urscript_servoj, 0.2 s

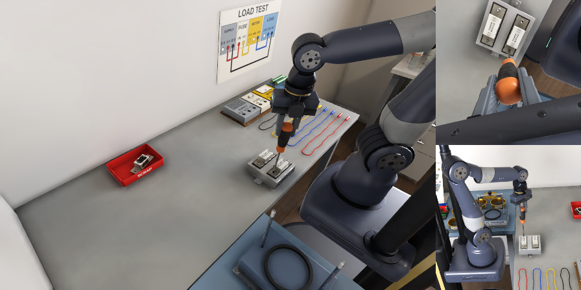R joints -35 -3 110 -2 73 85, 283 148 218, 2 -2 -100, -76 -65 0, 29. Torso joints 451. Base. Camera 51 693 637, 50 -57 -65, -72 -69 5
servoj([-0.6039, -0.0450, 1.9153, -0.0263, 1.2662, 1.4775])
rq_move(188)
set_torso([0.451])
set_base([0.000, 0.000, 0.0000])

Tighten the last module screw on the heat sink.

servoj([-0.5985, -0.0700, 1.8709, -0.0260, 1.3342, 1.4092])
rq_move(254)
